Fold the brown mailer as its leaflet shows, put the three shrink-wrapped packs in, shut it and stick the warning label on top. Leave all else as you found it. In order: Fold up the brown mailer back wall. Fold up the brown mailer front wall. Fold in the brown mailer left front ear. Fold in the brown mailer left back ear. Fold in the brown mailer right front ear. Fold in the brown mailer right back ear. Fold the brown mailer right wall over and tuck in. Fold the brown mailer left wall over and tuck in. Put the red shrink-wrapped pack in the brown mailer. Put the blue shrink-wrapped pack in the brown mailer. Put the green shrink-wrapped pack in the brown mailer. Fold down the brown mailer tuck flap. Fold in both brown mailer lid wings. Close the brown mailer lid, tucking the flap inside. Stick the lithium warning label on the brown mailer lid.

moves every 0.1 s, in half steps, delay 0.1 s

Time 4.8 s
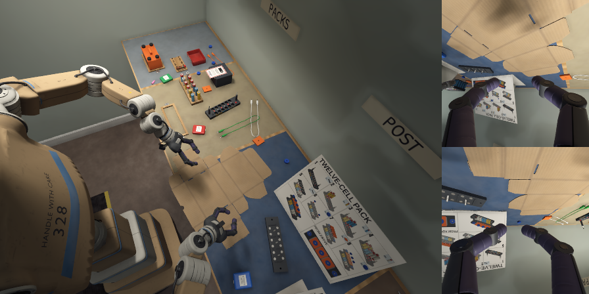C560 R519713297550568554440483578024t500478645i500519645e476653201 L481709359565574482501523597048t500533647i500468647e390647401

R536484539518512531500 L491504566477450497500
R518486522511510522500i500501500 L491502541485468497500
R506490509505506511500 L494498518494484499500
hold
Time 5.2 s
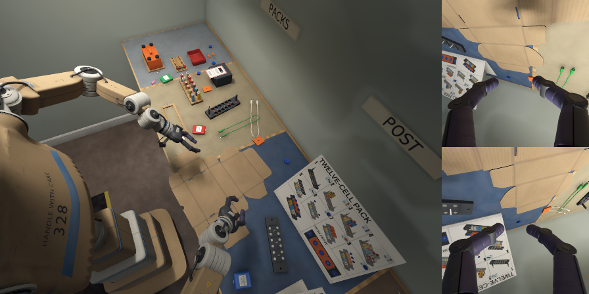C560 R526711304541571558452463579032t500476646i500524647e478652210 L480710372570571493470538588049t500533646i500467647e382650404

L500498498
hold
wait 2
R496496499 L497496497
R495494497 L495494497
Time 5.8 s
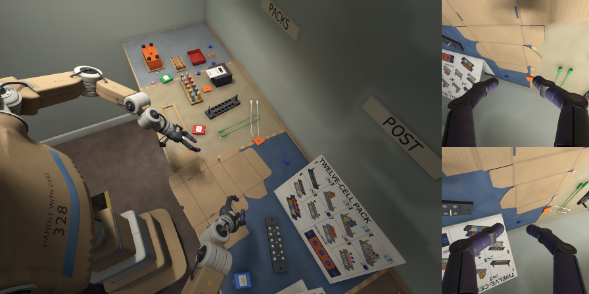C560 R526711304541571558452463580032t500475646i500524647e478652211 L480710372570571494469538587049t500533646i500467647e382650404

hold
L498496499
hold
hold
R498500500 L498500499
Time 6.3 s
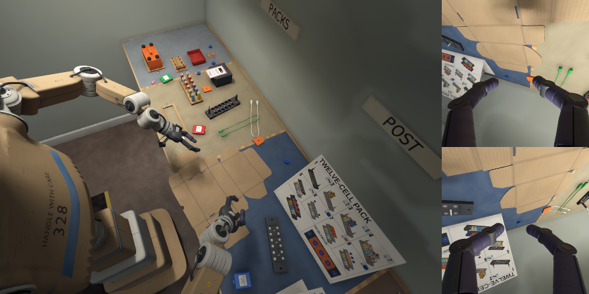C560 R525711304541571558452463580032t500475646i500524647e478652211 L480710372570571494469537588049t500533646i500467647e381650404

R498512499e493528506 L498512499e496532493
R498530499e489554505 L498530499e493560487
R498544499e487564507 L498544499e492570485
R500548498e487562507 L500548498e494568485
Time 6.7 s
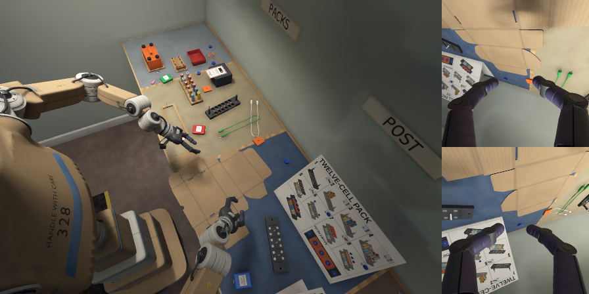C560 R525715304540571558452463579032t500475646i500524647e477657211 L480714372570571494470537588049t500533646i500467647e380656402

R498546499e489558507 L498544499e495562487
R498538499e493552506 L498538499e496556491
R498536499e495550505 L498536499e498554492
R498538499e495552505 L498538499e500556490
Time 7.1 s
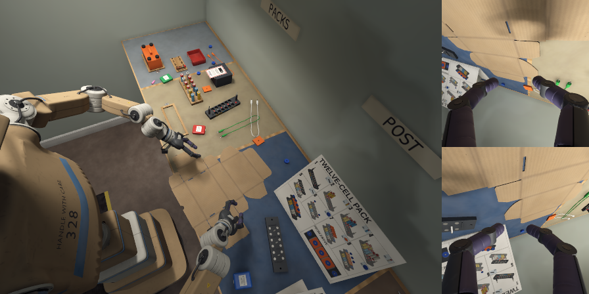C560 R525726304541571558452463579032t500475646i500524647e475670212 L480725372570571494470537588049t500533646i500467647e379670400

R498534499e495550505 L500534498e500554490
R498524499e497546505 L500524498e500550492
Re497530505 L498508500e501532494
hold
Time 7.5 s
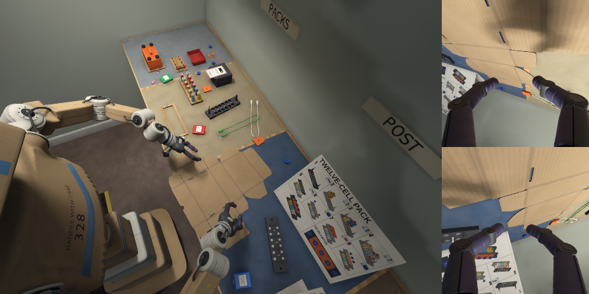C560 R525733304541571558452463580032t500475646i500524647e473681212 L480732372570571494470537588049t500533646i500467647e378682398

L498498499
hold
hold
R514518505500498500500 L511518503
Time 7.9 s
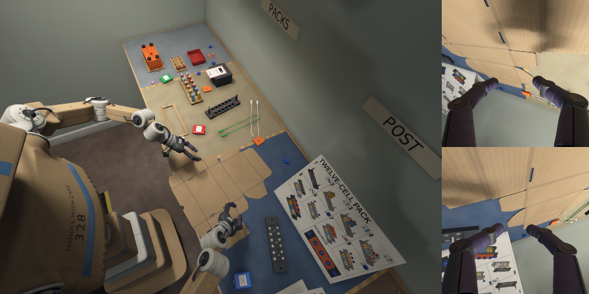C560 R525733304541571558452463580032t500475646i500524647e473682212 L480732372570571494470537588049t500533646i500467647e378683398

R527538510 L525538510501500498500
R532550513 L530548511
R526550512 L525548510
R514542507501500498500 L514542507
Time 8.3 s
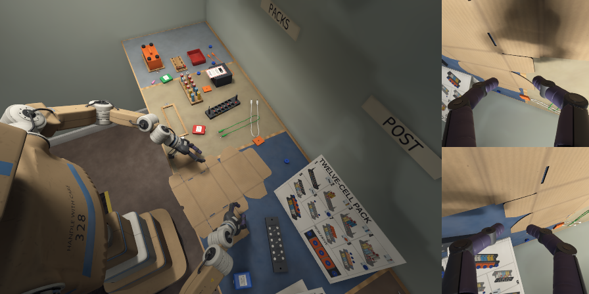C560 R531742307540571558452462579032t500475646i500524647e473683217 L485741374571571494470537588049t500533646i500467647e380685395

R504536501 L505536503
R500528498 L498528500
R498520499 L498520499500498500500
L498514499
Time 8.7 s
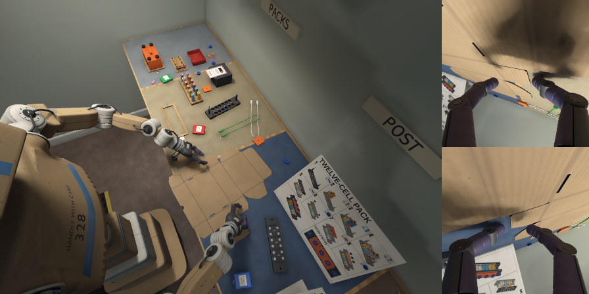C560 R533749308541570559451462579030t500477645i500524647e472684222 L487748375571570495470537588048t500532646i500467647e382687392

hold
R494512501t500496502 Lt500504501
Rt500495502
Rt500494503 Lt500505502
R492510502t500493503 L497510495t500506502
R483506506t500492503 L496506484
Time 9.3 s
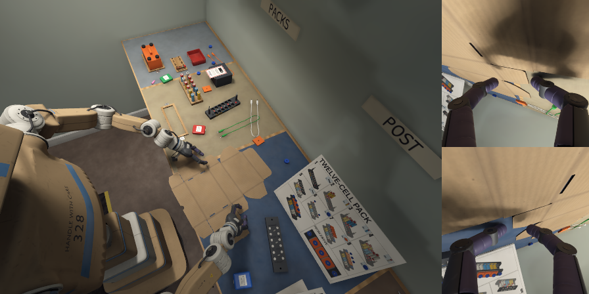C560 R533749307542570558451463579028t500479645i500524647e472684223 L487748375571570496469536588047t500531645i500467647e383688391

R475502508t500492503 L496502474t500507502
R468502506t500493502 L491502469
R463502501t500496501 L484502467
R458504490 L476502471
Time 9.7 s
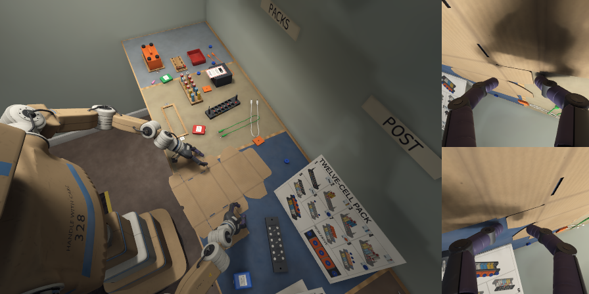C560 R531748309542570558451463579034t500473647i500524647e471685222 L487747372571570496469536588053t500537647i500467647e383688391

R454504480t500498501 L472504476t500499500
R450504473t500498500 L468504479
R445504470t500499500 L466504477t500498500
R443504469 L468502477
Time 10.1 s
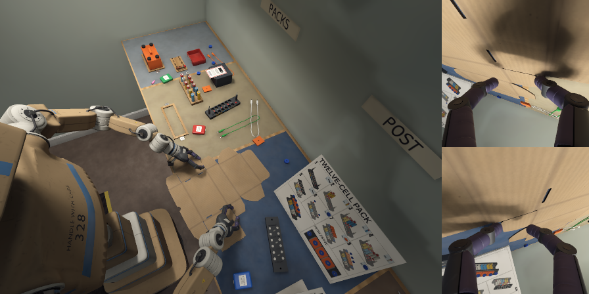C560 R522748305541570558451463579035t500473647i500524647e468688214 L482747368571570496469536588052t500536647i500467647e379690391

R441504467t500501500 L468504477t500498500
R443504467 L468502479
R448504472t500501500 L471502480t500498499
R457504475t500501500 L475502483
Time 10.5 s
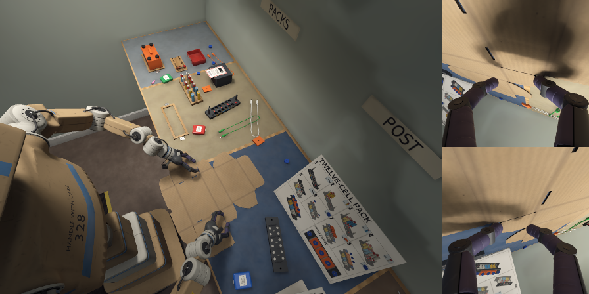C560 R511748299541570558451463579034t500473647i500524647e464691203 L476747364571570496469537588051t500535647i500467647e374691392

R467500481t500501500 L481500488
R481484490 L492486494t500499500
R493468498500498502500 L501472498
R492470500500494498500 L507468502498502499500
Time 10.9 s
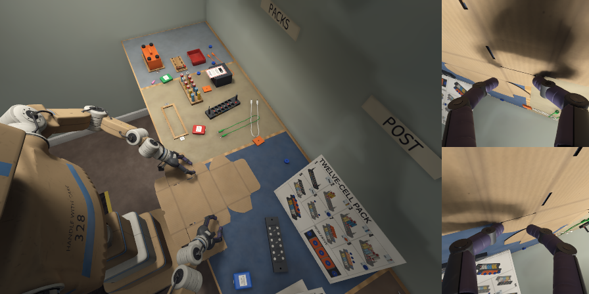C560 R505747295541570558451463579032t500475647i500524647e462691198 L473747362571571495469537588049t500533646i500467647e372691392

R479482499498488492500 L508474506498504499500t500501500
R456492496495472481500 L507482511495514497500
R432498492491456471500 L506488517490524494500
R413498490490446465500 L506492523487534491500
